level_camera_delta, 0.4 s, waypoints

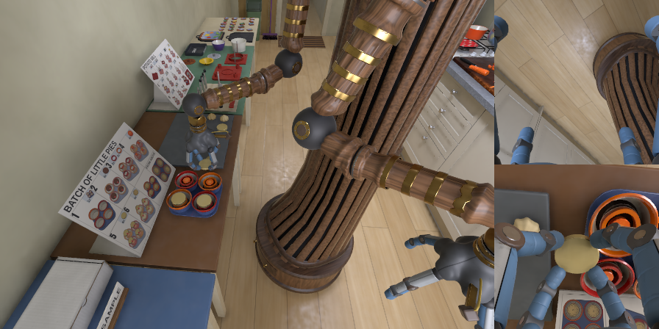R -189 749 741, 0 100 1, -71 0 -70, 51, tips 0 -35 178, 36 0 178, 0 35 178, -35 0 178. L 431 618 192, 0 100 0, -100 0 -10, 195, tips 0 110 179, 110 0 179, 0 -110 179, -110 0 179. Base. Camera 841, -1 72 70, 100 1 0

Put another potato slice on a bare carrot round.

R520500437499500500485t500504499i494500498m500494498r505500498 L500500500500500500500 B500500500
